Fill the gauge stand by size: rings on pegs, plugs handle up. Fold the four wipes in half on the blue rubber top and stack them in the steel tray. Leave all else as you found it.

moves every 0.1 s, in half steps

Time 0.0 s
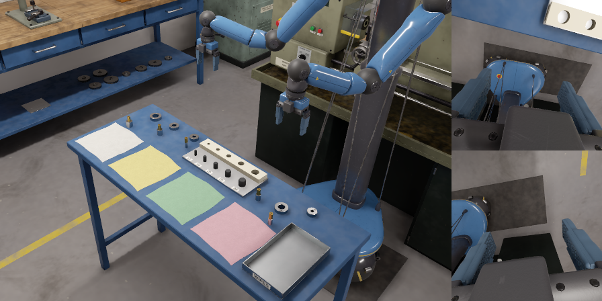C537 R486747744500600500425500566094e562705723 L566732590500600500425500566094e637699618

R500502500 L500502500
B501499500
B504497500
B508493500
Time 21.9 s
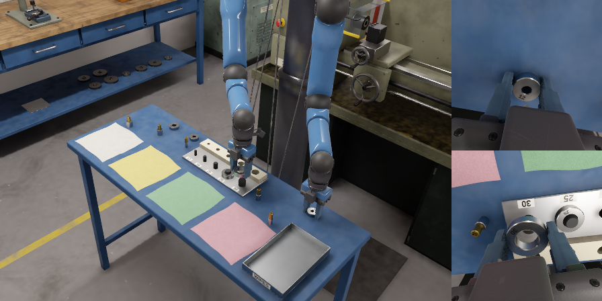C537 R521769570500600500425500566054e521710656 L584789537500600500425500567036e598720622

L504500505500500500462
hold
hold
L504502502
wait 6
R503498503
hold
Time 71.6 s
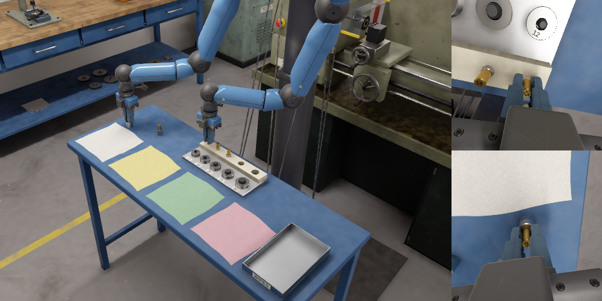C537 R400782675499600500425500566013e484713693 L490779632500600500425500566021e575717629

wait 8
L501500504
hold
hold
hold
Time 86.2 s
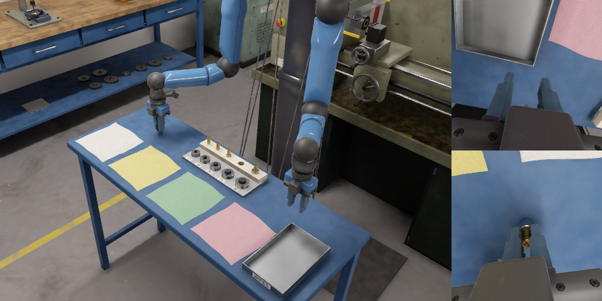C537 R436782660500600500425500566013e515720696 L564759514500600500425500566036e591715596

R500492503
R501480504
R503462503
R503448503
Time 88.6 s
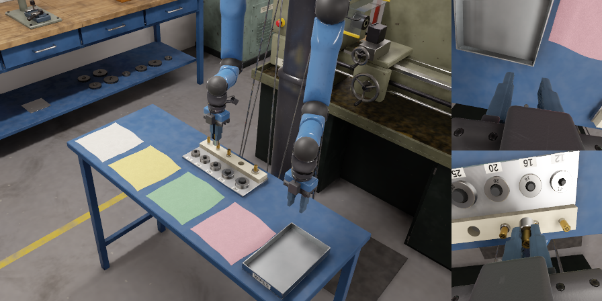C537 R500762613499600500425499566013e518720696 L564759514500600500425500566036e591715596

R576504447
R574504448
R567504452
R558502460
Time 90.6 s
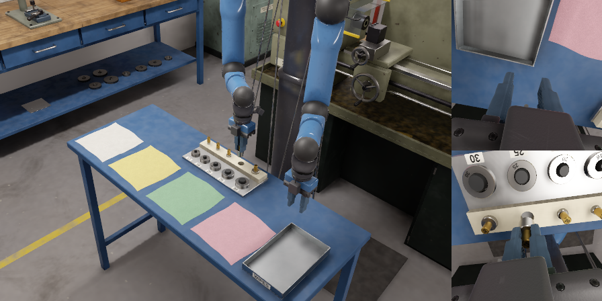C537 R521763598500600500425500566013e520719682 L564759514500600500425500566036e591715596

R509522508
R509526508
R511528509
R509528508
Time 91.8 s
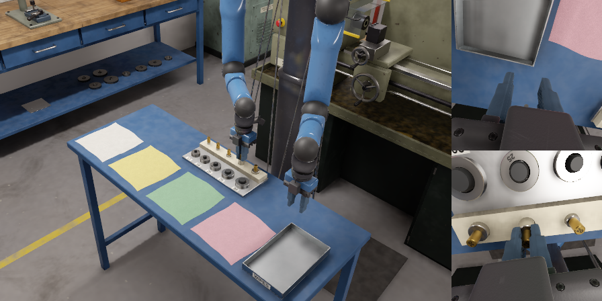C537 R523775600500600500425500566013e520719685 L564759514500600500425500566036e591715596

R504516505
R505518503
R505518503
R505518503
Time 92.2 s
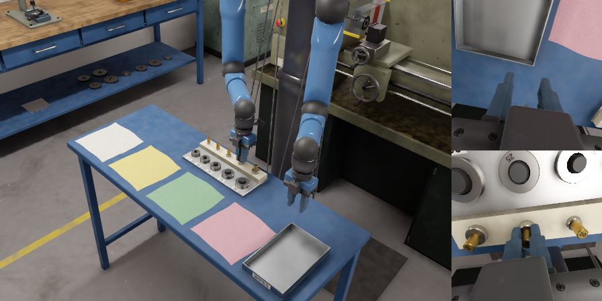C537 R523777600500600500425500566013e520719685 L564759515500600500425500566036e591715596

hold
R505510503500500500527
hold
hold
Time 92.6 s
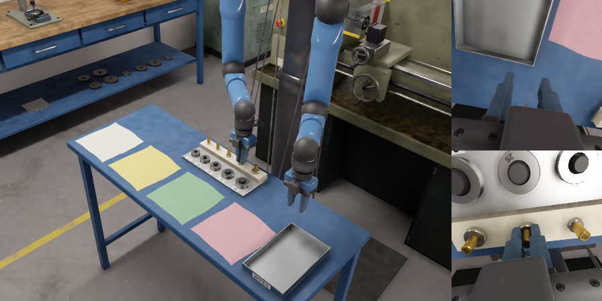C537 R523778600499600500425500566013e520719685 L564759515500600500425500566036e591715596

hold
hold
hold
hold
R503500503
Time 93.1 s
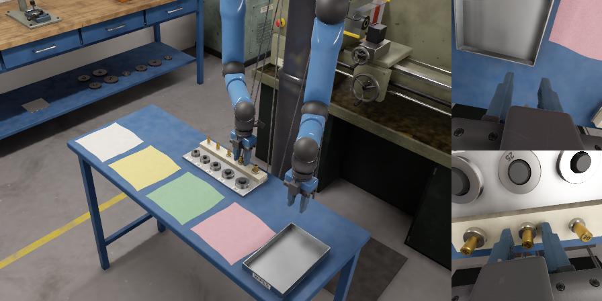C537 R523779600500600500425500566040e520719685 L564759514500600500425500566036e591715596

hold
hold
hold
R504492502 L500502500500506500516
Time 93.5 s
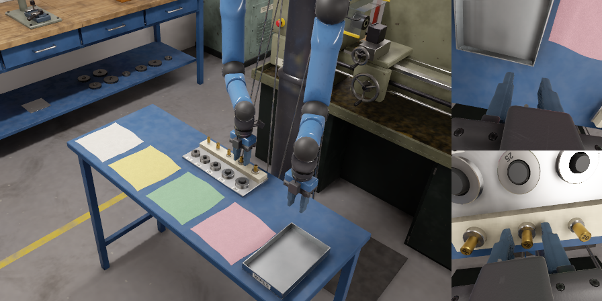C537 R523779600500600500425500566040e520719685 L564759514500600500426500567036e591715596

R504480502 L496504498500512500500
R504466502 L490504498500518500500
R503456500 L485504498500526500500
R500456494500496500500 L482504495500530500500
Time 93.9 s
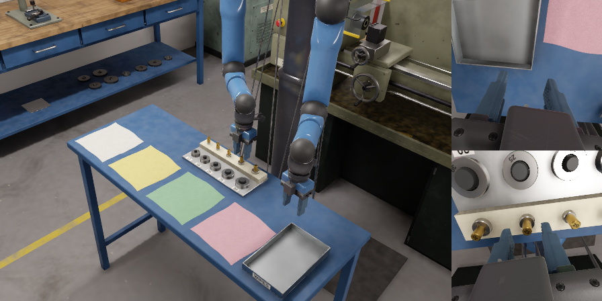C537 R523770599500600500425500566040e520719684 L561760513500600500438500578052e589714595

R498464486500490500500 L481504493500532500500
R493476477500480500500 L481504493500532500500
R491488471501472502500 L482504495500532500500
R490496467501470502500 L481502493498532501500
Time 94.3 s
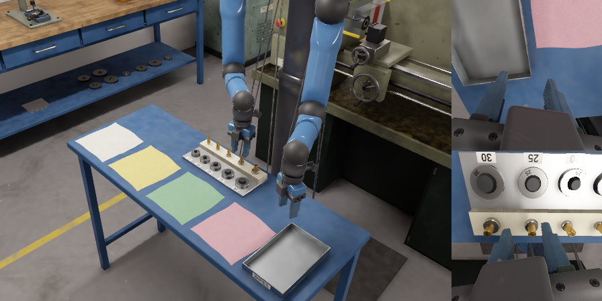C537 R521765593500600500415500553040e520718679 L556760511501600500459500591052e587713592

R487500464500468500500 L481502493498532501500
R488502462500468500500 L481500493498532501500
R488500462500468500512 L479498491498532501500
R487500461500468500500 L480496489497530503500
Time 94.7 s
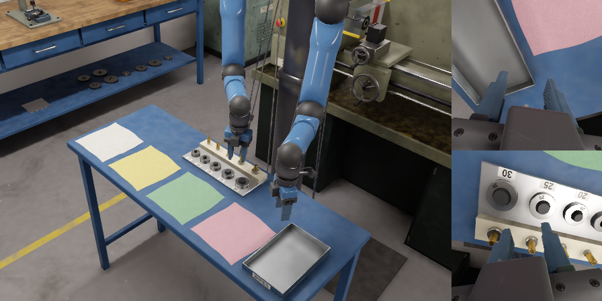C537 R517765584500600501405500530040e520716670 L551761509500600500483500599052e585712590

R486500462498468501500 L480494489497530503500
R487500464498468501500 L480494489496532501500
R490500464500468500500 L478492487496532501500
R488500462500468500500 L477490486494532502500
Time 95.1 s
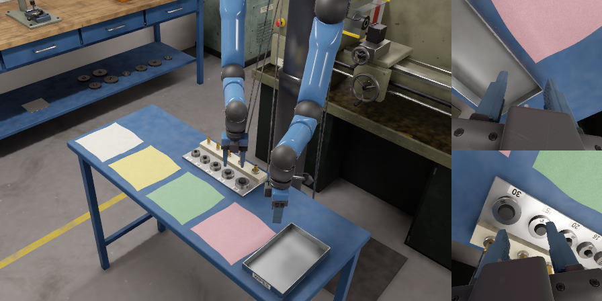C537 R514765575500600500400500505052e519713662 L546762507500600500508500600052e583710587

R487500464500468500500 L477488486494532502500
R487500464498468501500 L477486486494532502500
R488500462498468501500 L474482483493532504500
R487494461498468501500 L473480481493532504500
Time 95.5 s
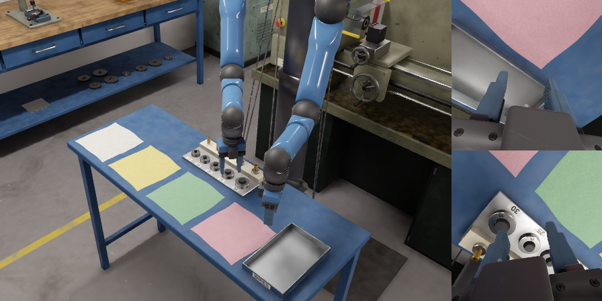C537 R511765566500600500402500480052e518709653 L541763506500600500533500594052e580708585

R487490458497468500500 L474478480493532504500
R486488457496468501500 L473476478490532504500
R485482452493468501500 L472474477490530504500
R485476447491468502500 L471470475488530505500
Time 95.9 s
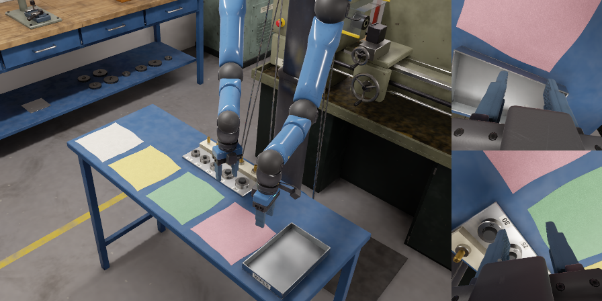C537 R507764557500600500410500456052e516703644 L537763504500600500555499584052e577706582

R486468441489468502500 L471468472487532506500
R485458437486470502500 L471466472487532506500
R485450434484472503500 L469460471487528506500
R490446440481478503500 L474458473487520506500
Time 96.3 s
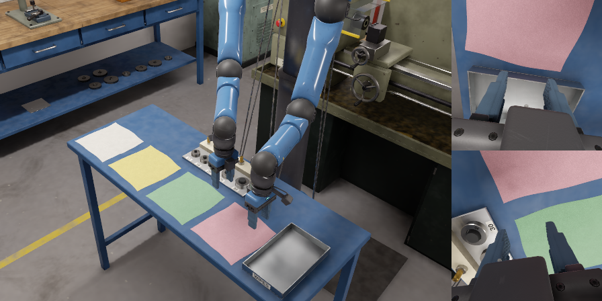C537 R504764548500600500422500437052e514695634 L532764502500600500572500569052e575704579

R494442447480486501500 L479458473487512509500
R495440454 L483456475487506509500
R499438459
hold
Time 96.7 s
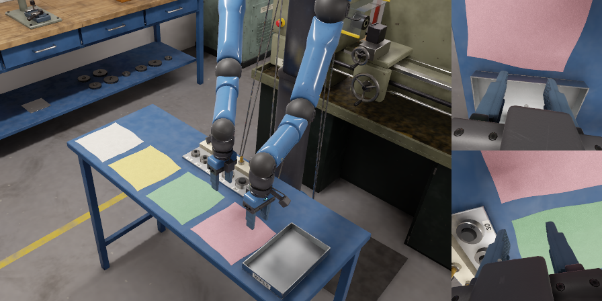C537 R503765548500600501425501434052e514692632 L531764502500600501575499566052e574703579

L488454474
hold
hold
R497434454
R496432456 L486452472
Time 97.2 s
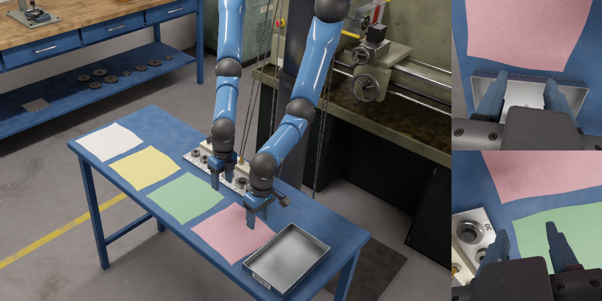C537 R503764547500600501425501434052e514692632 L531765502500600501575499566052e574703578

R496432456
hold
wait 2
L486454475 B501500500
R497436460 L485454476
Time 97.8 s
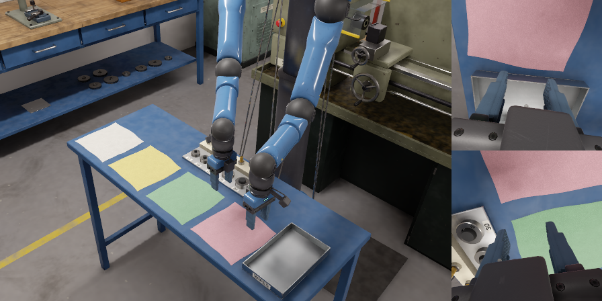C537 R503764547500600501425501434052e514692632 L531764502500600501575499566052e574703578

R494438463 L483454478 B501501501
R494438466479500503500 L482454479 B501503502
R494440468 L481454482485502507500 B502503502
R495444470 L481454485 B502504502
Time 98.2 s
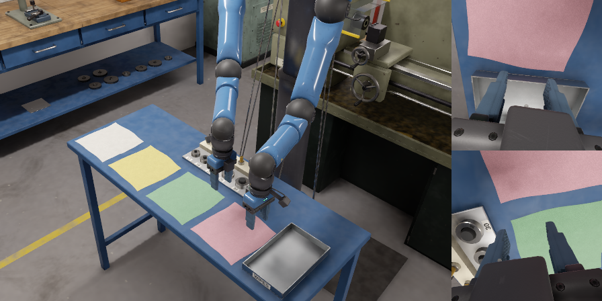C537 R503764547500600500425500434052e514694632 L531764502500600501575499566052e574703578

R492448475481500503500 L478456487 B502504502
R490450479483502502500 L477456488 B503505503
R490454485 L475458493 B503505503
R488456489486502502500 L473460494488502508500 B503506503
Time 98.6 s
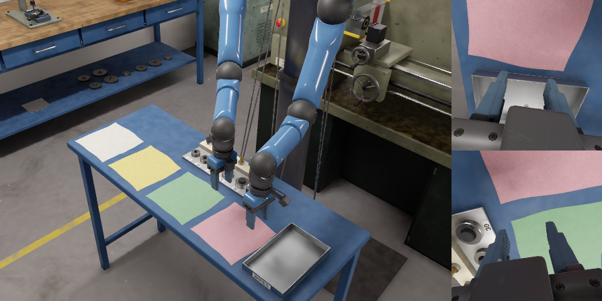C537 R503764547500600500425500434052e514697633 L531764502500600500575500566052e575704578

R486458493 L473462497 B504507504
R486462496 L473462500488502508500 B505508505
R487466498489502502500 L473462500488502508500 B505508504
R487470503 L472462501 B504509504
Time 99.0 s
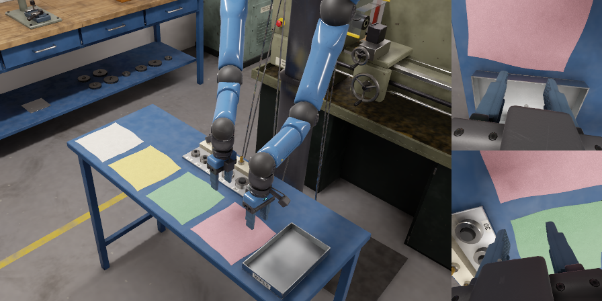C537 R503764547500600501425500434052e515700633 L531764502500600500575500566052e577705577

R484472509490502501500 L470464505490502506500 B505509505
R483476514 L469466511 B506510506
R483478514491502502500 L468468512491502508500 B506510506
R483482517494502502500 L467470510491504508500 B506511506
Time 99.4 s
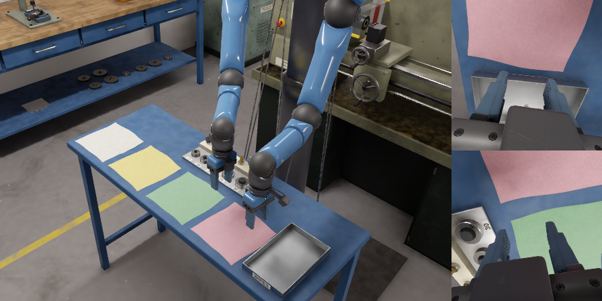C537 R503764547500600500425500434052e516705633 L531764502500600500575499566052e579707575

R483484523496502501500 L468470512 B506511506
R481486524 L466470516492502507500 B506512507
R481490530496504501500 L466472519492502507500 B507512507
R481492533 L465472520492504507500 B507513507
